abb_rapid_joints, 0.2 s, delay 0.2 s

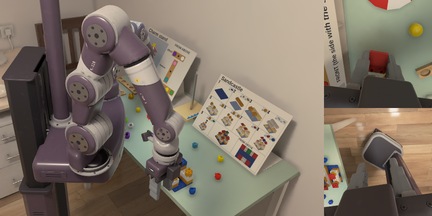R joints 24 3 3 143 0 31 23, 267 -281 321, -1 0 -100, -72 -69 1, 42. L joints 68 53 44 43 0 39 -129, 236 637 79, 0 1 -100, -87 -49 0, 31. Torso joints 804. Base. Camera 189 -956 1057, 7 83 -56, 100 -4 7
T_ROB_R: MoveAbsJ [24.1,3.1,3.2,142.9,-0.5,31.2,22.6], vmax, fine, tool0;
T_ROB_R: g_MoveTo 41.6;
T_ROB_L: MoveAbsJ [68.5,52.7,44.4,43.0,-0.3,39.4,-129.1], vmax, fine, tool0;
T_ROB_L: g_MoveTo 30.6;
Set_torso [804.0];
Set_base [0.0,0.0,0.0];

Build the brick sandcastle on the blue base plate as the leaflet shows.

T_ROB_R: MoveAbsJ [24.3,3.3,3.3,142.8,-0.4,31.1,22.3], vmax, fine, tool0;
T_ROB_L: MoveAbsJ [67.2,47.8,47.7,46.8,-0.4,37.3,-127.8], vmax, fine, tool0;
T_ROB_L: g_MoveTo 0.0;
